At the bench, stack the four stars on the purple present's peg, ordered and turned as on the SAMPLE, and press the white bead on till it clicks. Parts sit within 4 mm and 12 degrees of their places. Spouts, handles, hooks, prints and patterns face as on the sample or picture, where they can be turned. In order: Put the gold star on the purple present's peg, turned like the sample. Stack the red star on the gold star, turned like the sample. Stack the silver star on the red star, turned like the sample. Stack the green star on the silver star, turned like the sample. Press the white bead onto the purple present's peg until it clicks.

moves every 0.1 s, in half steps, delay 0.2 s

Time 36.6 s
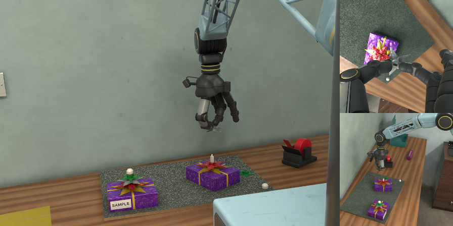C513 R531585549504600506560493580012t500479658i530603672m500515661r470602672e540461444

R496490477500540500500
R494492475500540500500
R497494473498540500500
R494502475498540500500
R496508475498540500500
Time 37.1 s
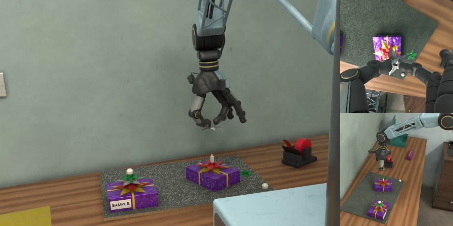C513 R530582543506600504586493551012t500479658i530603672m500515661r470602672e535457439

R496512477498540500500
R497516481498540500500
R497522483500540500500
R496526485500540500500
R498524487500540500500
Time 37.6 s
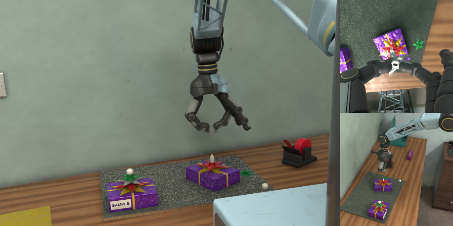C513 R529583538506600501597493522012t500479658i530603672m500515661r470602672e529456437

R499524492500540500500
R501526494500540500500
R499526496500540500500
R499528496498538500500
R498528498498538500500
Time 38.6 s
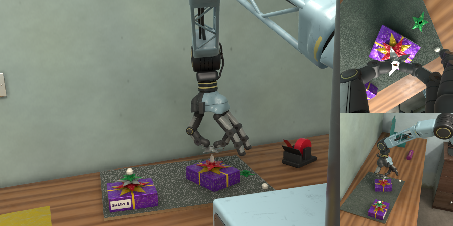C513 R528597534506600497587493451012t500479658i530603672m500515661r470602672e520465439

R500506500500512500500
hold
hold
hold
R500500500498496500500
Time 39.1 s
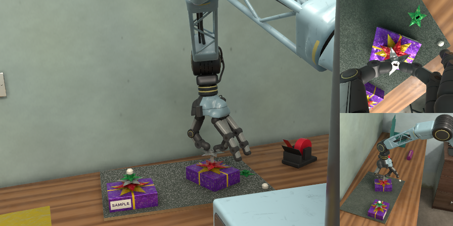C513 R528600534506600496580493440012t500479658i530603672m500515661r470602672e518468440

R500500502496492497500
R502504502
R500508500
R500510498
R500510500
R500512500
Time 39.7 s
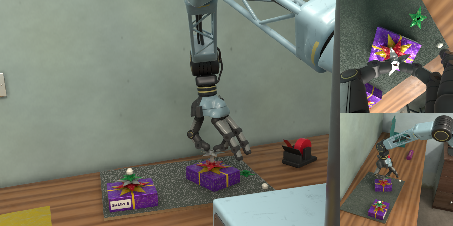C513 R528600534507600495582491443012t500479658i530603672m500515661r470602672e518469440

R500512500
R500510500
R500510500
hold
hold
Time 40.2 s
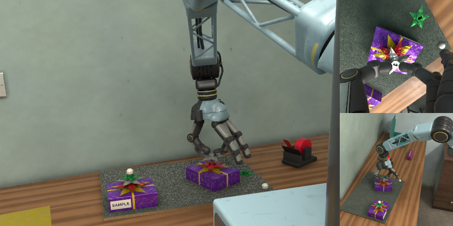C513 R528603534507600494582491443012t500479658i530603672m500515661r470602672e518471441

hold
R500508500
R500516500
R500520500
R500514500t500502499m500496498
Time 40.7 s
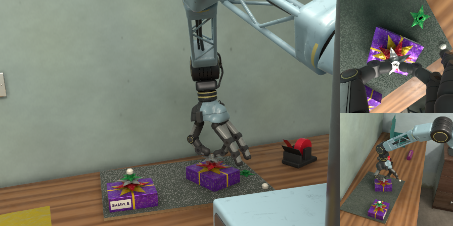C513 R528604534507600495582491443012t500479658i530603672m500515661r470602672e518472442

R500508498t500501500m500499500
Rt500499500m500501500
hold
Rt500498500m500502500
hold
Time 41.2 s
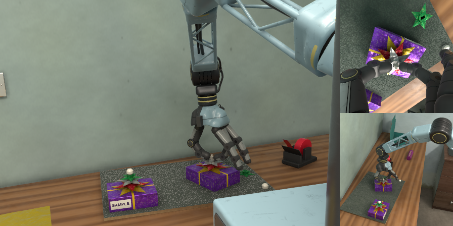C513 R528607534507600495582491443013t500479658i530603672m500516660r470602672e518473443

Rt500496500m500504500
Rt500494500i500507496m500508500r500507496
Rt500496500i500513492r500514491
Rt500499500i500516489m500504500r500517489
Ri500513491r500513490
Ri500509493r500508494
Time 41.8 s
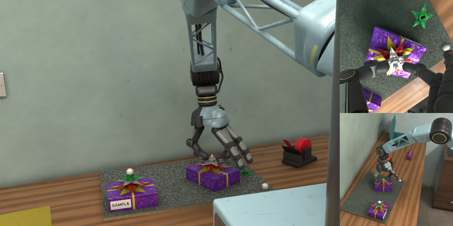C513 R528608534507600495582491443027t500473658i530612667m500524661r470612666e517473443

R500498500i500505496r500505496
R500486500
R502472500i500501499r500501499
R511458504500498500500
R525458508500496500500
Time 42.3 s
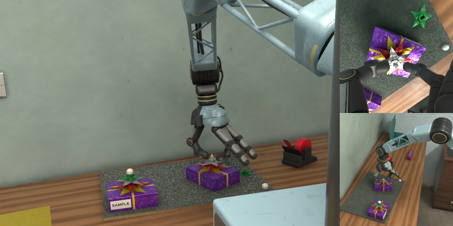C513 R528606534507600495582491443027t500474658i530624657m500524661r470624657e518473442

R553478521500496500500
R580508530502494502500
R595536535502494502500
R591548534502494502500
R576552528502494500500
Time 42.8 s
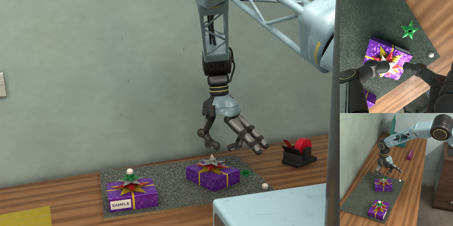C513 R538601538507600495584492446027t500474658i530624657m500524661r470624657e523470444

R559554520
R538544513502496500500
R521534508
R510518504
hold
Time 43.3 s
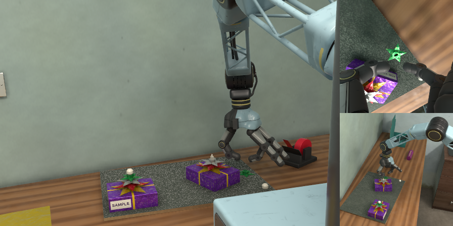C513 R556614544506600496587493451027t500474658i530624657m500524661r470624657e534479453

hold
hold
hold
R502514502
R502528502
R502536502
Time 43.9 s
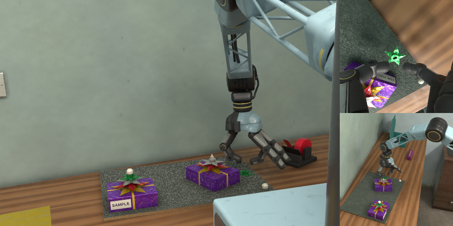C513 R556615544506600496587493450027t500474658i530624657m500524661r470624657e535480454

R500532502
R500526498
R500522498
hold
hold
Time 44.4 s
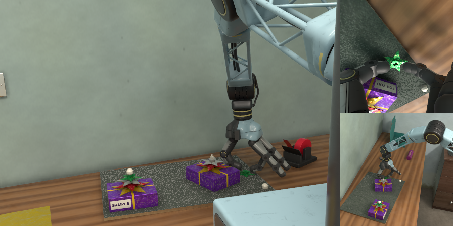C513 R557623545506600496587493450027t500474658i530624657m500524661r470624657e535485456

Rt500501501m500498500
Rt500505500m500494499
hold
Rt500504500m500495500
Rt500503500m500495500
Rt500498500m500499500
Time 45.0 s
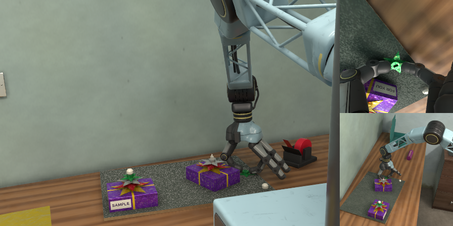C513 R557624545506600497587493450019t500477658i530624657m500519660r470624657e535486456

Rt500499499i500498502m500498498r500498502
R500502500t500500499i500494505m500497498r500493506
R500500500t500502500i500493506r500493506
R500492500t500502500i500494505r500492506
R500484500i500494505r500493505
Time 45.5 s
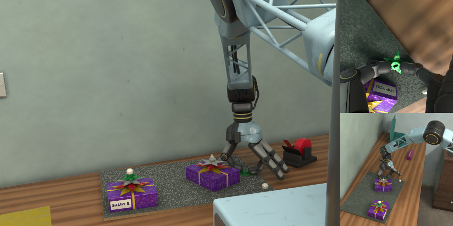C513 R557624545506600497587493450016t500478657i530621661m500517659r470620661e535486456

R500476500m500497499r500493505
R500470500t500502499i500498501r500494504
R496460499500496500500
R492452497500492500500i500501499r500497502
R490454496500480500500
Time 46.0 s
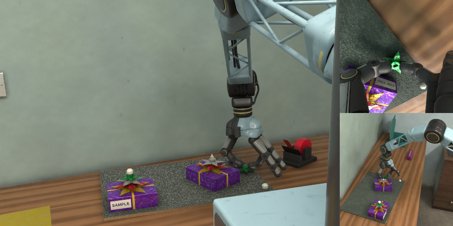C513 R557619545506600497587493451015t500478658i530612667m500517659r470610668e535483455

R490464496500470500500
R490474496500462500500
R490476496500460500500
R490476496500460500500
R489474496500462500500
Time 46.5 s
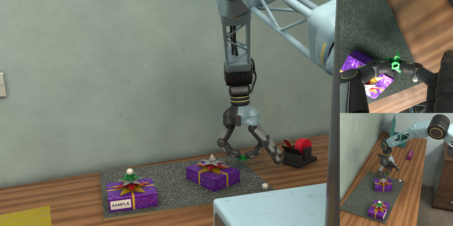C513 R554610544507600498596493472015t500478657i530611668m500517659r470608669e535475451

R487476496500462500500
R485476495500460500500
R485478495500460500500
R485478493500460500500
R483478493500462500500
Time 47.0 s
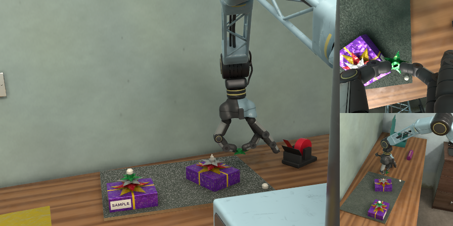C513 R551604543507600501600493506015t500478657i530611668m500517659r470608669e537469449

R483480493500462500500
R481482493500460500500
R481480493500460500500
R479482492500460500500
R479484492500462500500
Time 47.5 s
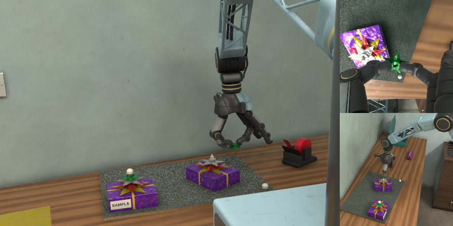C513 R547599542506600503593493536015t500478657i530611668m500517659r470608669e540463446

R479486492500462500500
R479486492500462500500
R477486492500460500500
R477486492500460500500
R477488490500460500500
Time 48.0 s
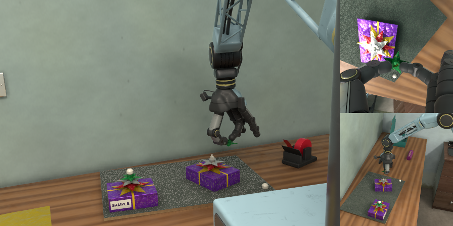C513 R541595539505600505573493568015t500478657i530611668m500517659r470608669e542458443

R477492490500460500500
R475494492500460500500
R475494492502462500500
R475498492502462502500
R475502490500462502500
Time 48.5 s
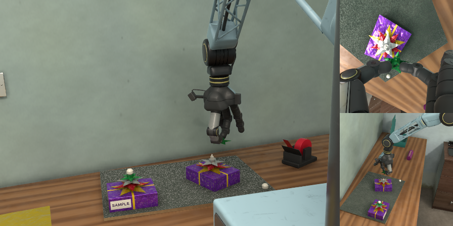C513 R535593537503600506544493589015t500478657i530611668m500517659r470608669e544455441

R477508490500460500500
R477512492500460498500
R481516493500460500500
R487518496500462500500
R492520497500466500500
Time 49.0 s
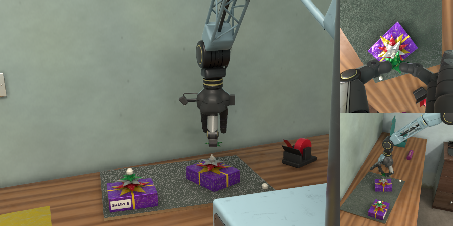C513 R529594535501600507511493599015t500478657i530611668m500517659r470608669e547453441

R494518497500472500500
R496514499500478500500
R500510500500486500500
R498504500502492502500
hold
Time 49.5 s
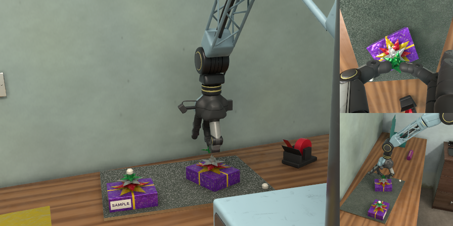C513 R528599535500600507485493599015t500478657i530611668m500517659r470608669e550456443

R502498500500500500500
hold
R500500500
R502504500496500499500
R506510503488502498500
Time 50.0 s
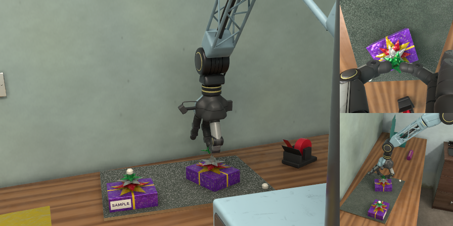C513 R528599535499600507483493598015t500478657i530611668m500517659r470608669e551456444

R506514503486502498500
R504514503
R500510500
R500510500
R500512500
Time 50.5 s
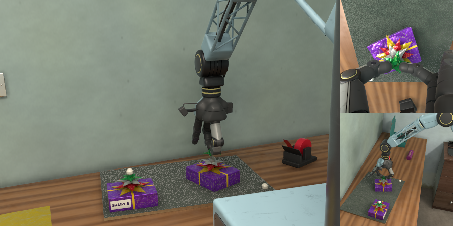C513 R529602535500600500484500599015t500478657i530611668m500517659r470608670e551460447

R502510500
R500510500
R500510500
R500512500
R500510498
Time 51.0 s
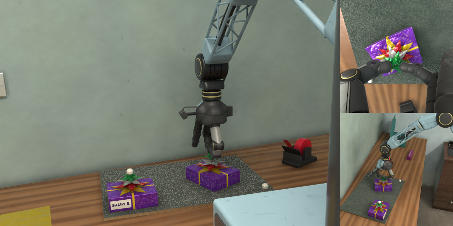C513 R528605535500600500484500599015t500478657i530611668m500517659r470608670e551462448

R500508500
R500504500
hold
hold
Ri500502498m500499500
Rt500501500i500501500m500499500
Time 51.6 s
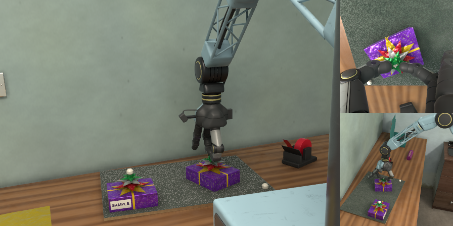C513 R528607535500600500484500599015t500478657i530611668m500517659r470608670e551463448

Rt500499500m500501500
Ri500502499
Rt500498500i500500501m500501500
Rt500498500i500501500m500502500
Rt500495500m500505500
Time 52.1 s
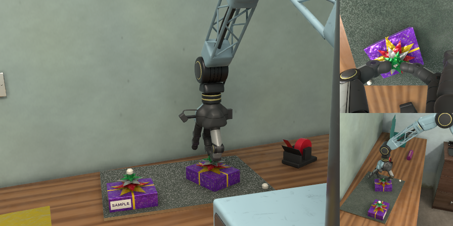C513 R528607535500600500484500599017t500478658i530611668m500518660r470608670e551463448

Rt500497500i500507495m500505500r500505496
Ri500507495m500504500r500511492
Ri500506495r500513491
Ri500506495r500510493
Ri500505496r500506495
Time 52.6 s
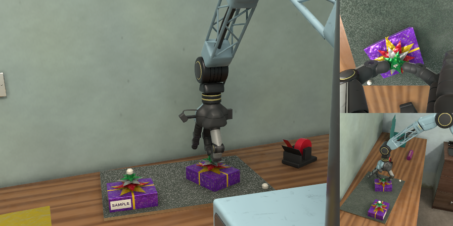C513 R528607535500600500484500599025t500474657i530613667m500523660r470613666e551463448

R500492500i500507494
R500480500i500506495
R507468495r500503497
R518460489502502500500i500505496
R540468479i500505496
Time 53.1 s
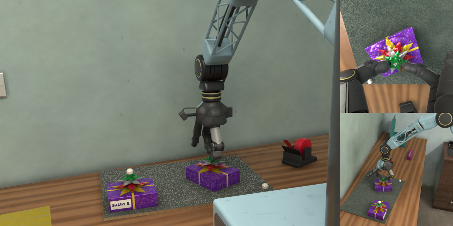C513 R528604535500600500484500599027t500473657i530616665m500524660r470622660e551462448

R565486465504502501500i500505496
R585510456504502501500i500505496r500504496
R592522451504502501500i500505496
R589534453504502501500
R587540454504502501500
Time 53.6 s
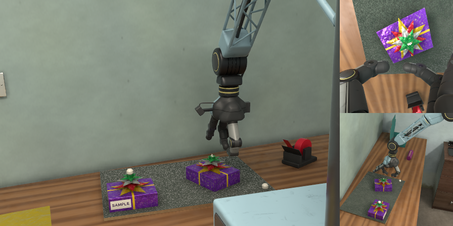C513 R543601527500600503486497599027t500473657i530621660m500524660r470622659e557453442

R579544457502504500500
R565542465502502500500
R545538475502502500500
R527534484
R514524492
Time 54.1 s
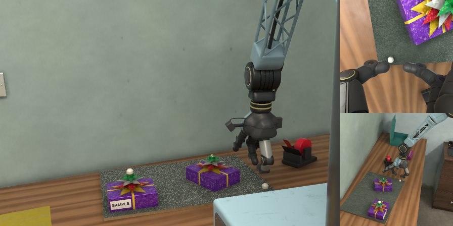C513 R561610518499600506488494599027t500473658i530625657m500524660r470622659e569450441

hold
hold
hold
R500500500
R500502500
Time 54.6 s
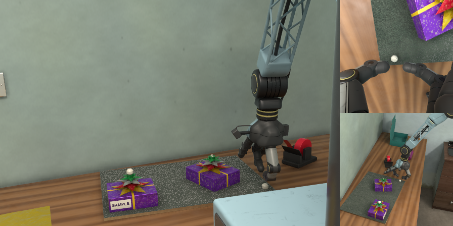C513 R565615515499600506488493599027t500473658i530625657m500524660r470622659e571452443

R504514501
R506528501
R506538499
R502538498
R500530500
R500522500
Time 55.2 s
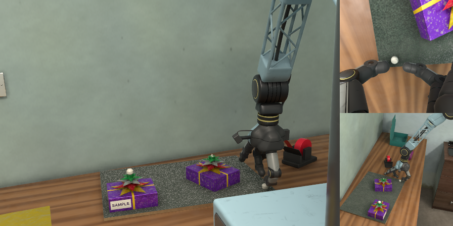C513 R566620515499600506488494599027t500473658i530625657m500524660r470622659e571455445

R500512500
hold
hold
Rt500502500m500498500r500502498
Rt500505500m500495500
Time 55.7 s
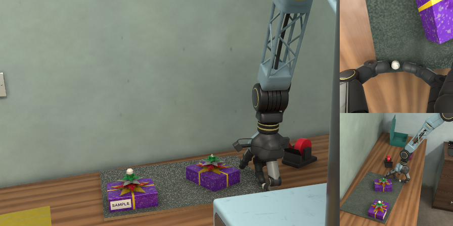C513 R566625515499600506488494599027t500473658i530625657m500524660r470622659e571458447

hold
Rt500504500m500495500
Rt500503500m500495500
Rt500503500m500495500
Rt500503500m500495500
Rt500500499m500498498
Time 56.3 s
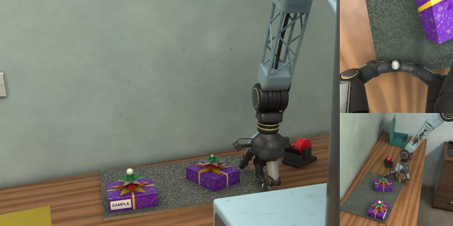C513 R566624515499600506488493599016t500478658i530625657m500518660r470621660e571458447

Rt500501498i500496503m500496497r500501499
R500494500t500503498i500495504m500494497r500499500
R500484500i500494505m500496499r500499501
R500476502i500494505m500496499
R495472503t500504499i500494505m500495498r500501499
